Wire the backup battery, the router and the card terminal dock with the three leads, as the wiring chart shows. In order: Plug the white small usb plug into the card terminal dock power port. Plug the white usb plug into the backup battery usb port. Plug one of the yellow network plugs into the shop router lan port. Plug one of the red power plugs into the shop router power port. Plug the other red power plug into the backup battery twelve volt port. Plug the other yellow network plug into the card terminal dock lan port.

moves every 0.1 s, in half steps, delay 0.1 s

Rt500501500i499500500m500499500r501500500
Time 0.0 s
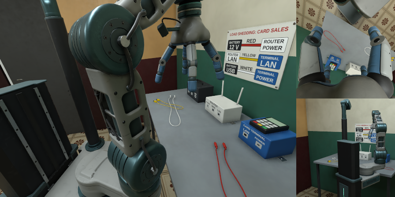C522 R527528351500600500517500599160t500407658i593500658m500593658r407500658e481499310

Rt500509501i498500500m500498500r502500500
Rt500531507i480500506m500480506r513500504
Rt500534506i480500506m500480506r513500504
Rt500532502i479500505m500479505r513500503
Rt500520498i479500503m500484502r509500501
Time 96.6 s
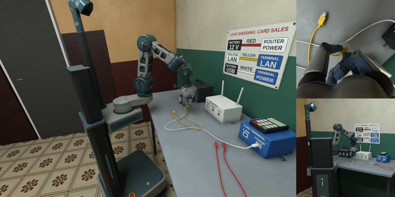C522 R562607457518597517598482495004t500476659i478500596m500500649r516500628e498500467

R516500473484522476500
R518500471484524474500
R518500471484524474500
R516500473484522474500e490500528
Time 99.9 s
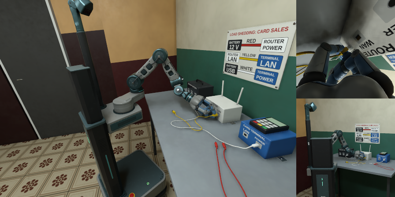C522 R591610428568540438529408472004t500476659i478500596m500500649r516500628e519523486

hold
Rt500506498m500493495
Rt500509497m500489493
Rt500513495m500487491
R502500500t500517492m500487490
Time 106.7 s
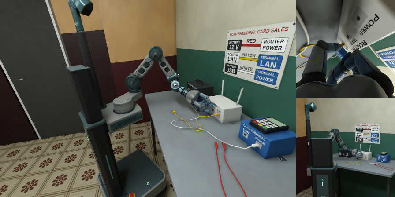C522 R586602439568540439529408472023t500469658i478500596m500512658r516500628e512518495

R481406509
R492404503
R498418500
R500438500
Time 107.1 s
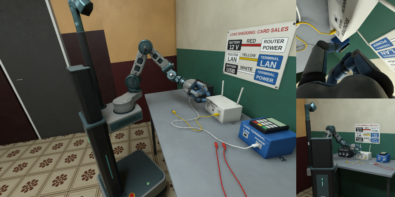C522 R583583441568540439529408472023t500469658i478500596m500512658r516500628e496506497

R502464500
hold
hold
hold
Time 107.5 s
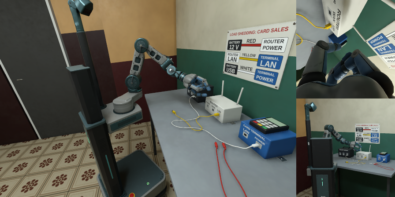C522 R583577441568540439529409472023t500469658i478500596m500512658r516500628e490503498

hold
B500500502
B500500508
B500500517
B500500527
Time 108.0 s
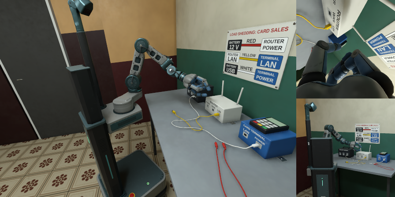C522 R583577442568540439529408472023t500469658i478500596m500512658r516500628e489503498

R500500502 B500500535
B500500543
B500500550
B500500557
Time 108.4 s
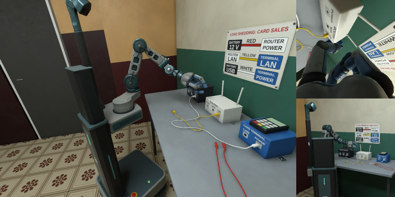C522 R584577458574540446532408475023t500469658i478500596m500512658r516500628e485503504

R500498502 B500500562
B500500567
B500500572
R498500500 B500500576
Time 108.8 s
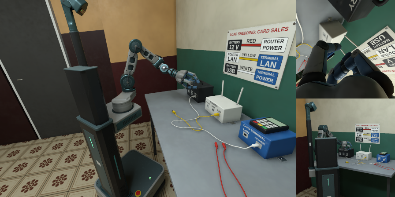C522 R581577486583540461536408482023t500469658i478500596m500512658r516500628e475503513

B500500578
B500500580
R500500500 B500500581
B500500581
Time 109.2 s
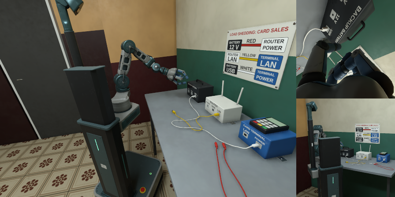C522 R569577521590540482539408491023t500469658i478500596m500512658r516500628e460503521

B500500579
B500500577
B500500573
B500500569
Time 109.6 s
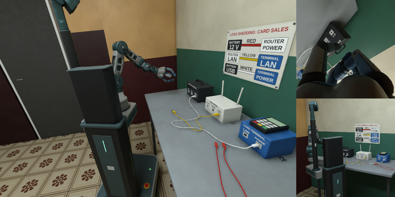C522 R549577552591540504540408501023t500469658i478500596m500512658r516500628e444503526

B500500564
R501500499 B500500558
B500500551
B500500544
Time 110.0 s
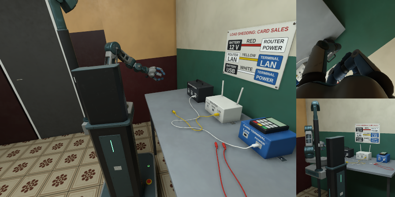C522 R528577573589540522539408509023t500469658i478500596m500512658r516500628e430503527

B500500536
R502500499 B500500528
B500500519
B500500510
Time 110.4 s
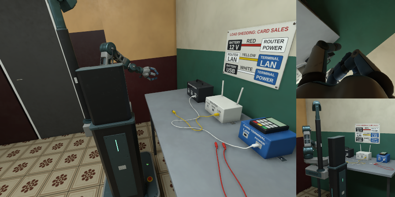C522 R514577583586540532538408513023t500469658i478500596m500512658r516500628e422503526

R503500501 B498500503
B488500500
B475500499
B462500499
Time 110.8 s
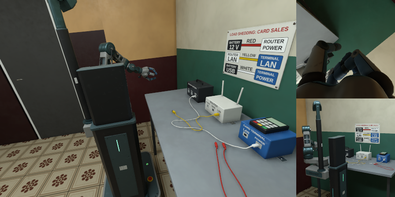C522 R512577583585540534538408514023t500469658i478500596m500512658r516500628e421503524

B451500500
B444500500
B441500500
B441500500
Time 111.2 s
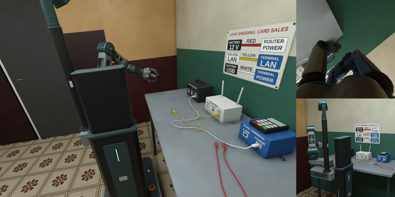C522 R516577562585540534538408514023t500469658i478500596m500512658r516500628e424503503

B444500500
B451500500
B462500500
R499502503 B475500500
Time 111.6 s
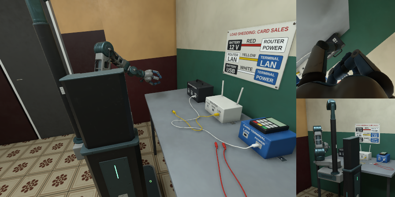C522 R519577540585540534538408514023t500469658i478500596m500512658r516500628e428503479

B488500500
B497500497
B500500489
B501500479
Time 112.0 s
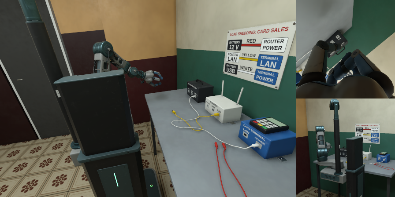C522 R521577531585540534538408514023t500469658i478500596m500512658r516500628e429503472

B501500470
R502500499 B500500462
B500500454
R503500497 B500500447
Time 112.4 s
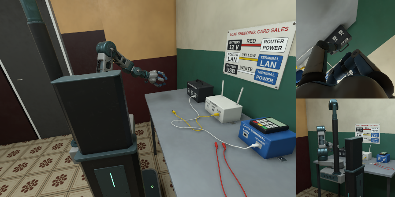C522 R531577524588540527539408511023t500469658i478500596m500512658r516500628e435503473

B500500440
B500500435
R501498499 B500500430
B500500426
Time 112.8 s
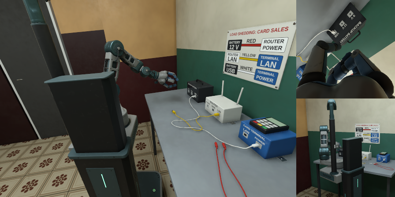C522 R552577506591540510540408503023t500469658i478500596m500512658r516500628e448503473

B500500422
B500500421
B500500420
B500500420
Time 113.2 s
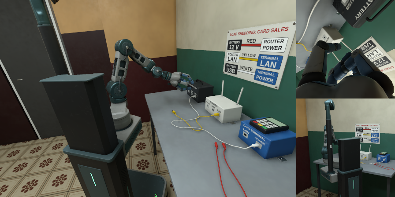C522 R573577477591540489540408494023t500469658i478500596m500512658r516500628e464503470

B500500420
B500500423
B500500426
B500500431
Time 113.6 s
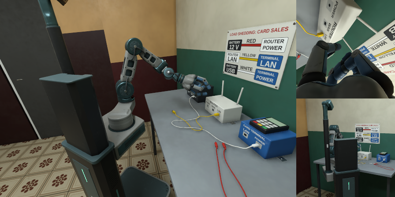C522 R587577443585540467537408485023t500469658i478500596m500512658r516500628e479503462

B500500436
B500500442
B500500449
B500500457
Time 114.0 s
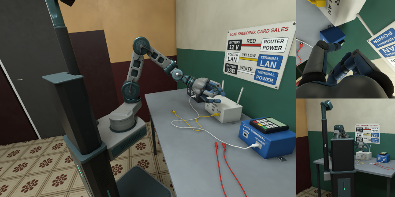C522 R592577413577540451533408477023t500469658i478500596m500512658r516500628e490503454

R500500502 B500500465
B500500473
R500500502 B500500482
B500500491
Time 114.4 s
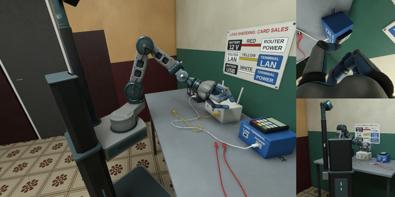C522 R592577396571540442531408474023t500469658i478500596m500512658r516500628e496503448

R498500502
hold
hold
hold
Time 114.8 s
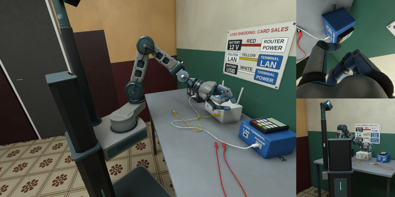C522 R591577394570540441530408473023t500469658i478500596m500512658r516500628e496503447

R497508492505496510500
R495516487512492521500
R491526475520486536500
R491534471527482545500
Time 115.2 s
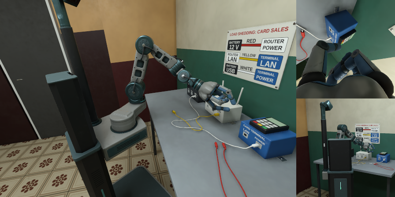C522 R591579393569547445537412471023t500469658i478500596m500512658r516500628e495502445

R490536467530478551500
R490538467532476553500
R490538465532476555500
R490540465532478555500
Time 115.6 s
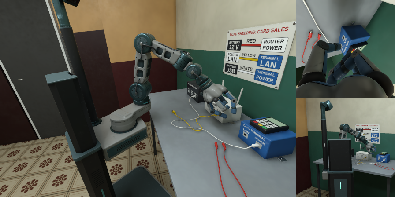C522 R588587387553578466568437463023t500469658i478500596m500512658r516500628e497501436

R490542463532478553500
R490542465532478553500
R490544465532478553500
R492544465530478553500
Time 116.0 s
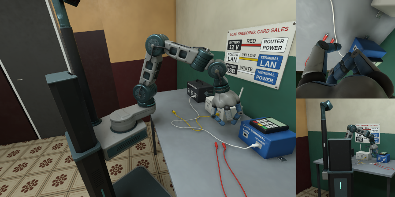C522 R585596381522597491591476466023t500469658i478500596m500512658r516500628e513505419

R492546465530478553500
R493546469530478553500
R493540473527482545500
R494530479520488534500
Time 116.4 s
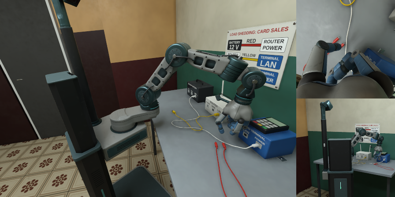C522 R583605374483598513596519481023t500469658i478500596m500512658r516500628e534518399

R495518488512494519500
hold
hold
hold
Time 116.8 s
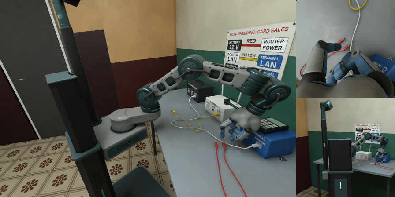C522 R582609372467592521593536490023t500469658i478500596m500512658r516500628e542528389

hold
Rt500498499m500495497
hold
Rt500498500m500495497
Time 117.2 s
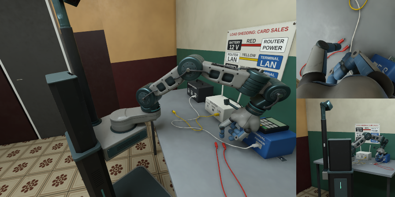C522 R581609372467592521593535489022t500469657i478500596m500510657r516500628e542528389

Rm500495497
Rm500495497
Rm500495497
Rm500495497
Rm500496497
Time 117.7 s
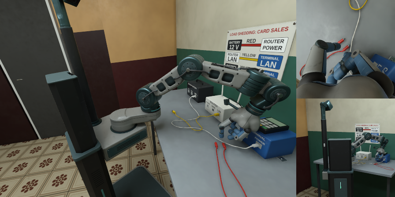C522 R581609372467592521593535489017t500467658i478500596m500504653r516500628e542528389

Rm500497498
Rm500498498
Rm500498498
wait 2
R500514500
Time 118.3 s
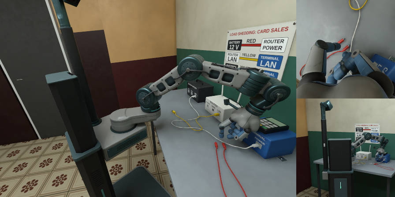C522 R581609372467592521593535489012t500467658i478500596m500499649r516500628e542528389

R500530500500502500500
R500544500
R502550500498504500500
R502544500
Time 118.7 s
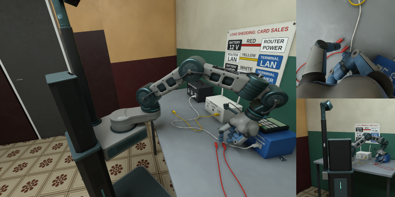C522 R581616372467592521593536488012t500467658i478500596m500499649r516500628e543530389

R500532500
R500520500
R500512502
R500506502
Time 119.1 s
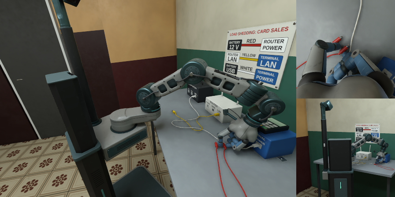C522 R582622372468592521593536487012t500467658i478500596m500499649r516500628e545532388

hold
Rm500499499
Rm500498499
hold
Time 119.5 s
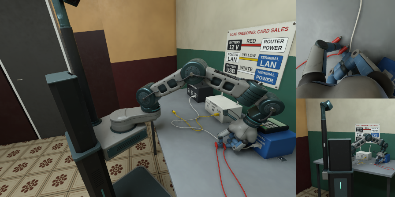C522 R582623372468592521593535487012t500467658i478500596m500498649r516500628e545533389

R500500500m500499500
Rt500504500
Rt500503501
Rt500503501
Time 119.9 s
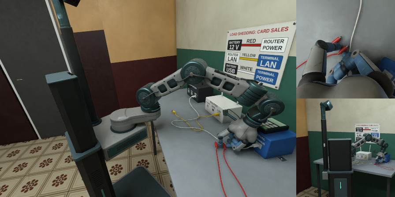C522 R582623372468592521593535487010t500469658i478500596m500498649r516500628e545533389

Rt500504501m500499499
Rt500505500m500500499
Rt500506499
Rt500507498
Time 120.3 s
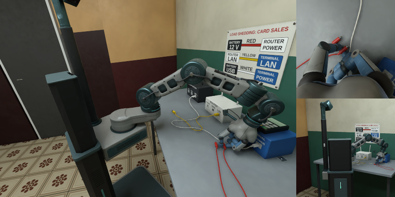C522 R582622372467592521593536487007t500473659i478500596m500499649r516500628e545533389

Rt500508497m500499499
Rt500508497m500498499
Rt500508497m500497499
Rt500508497
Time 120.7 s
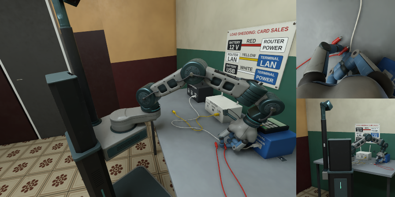C522 R581622372467592521593536487005t500476658i478500596m500500649r516500628e545533389

Rm500498500
Rt500508497m500497499
hold
Rm500496498
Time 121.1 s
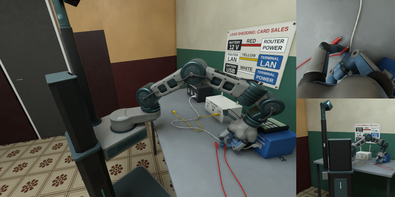C522 R582622372467592521593536487004t500476658i478500596m500499650r516500628e545533389

Rm500496497
R500500500
R500498500
hold
R500498500
R500496500
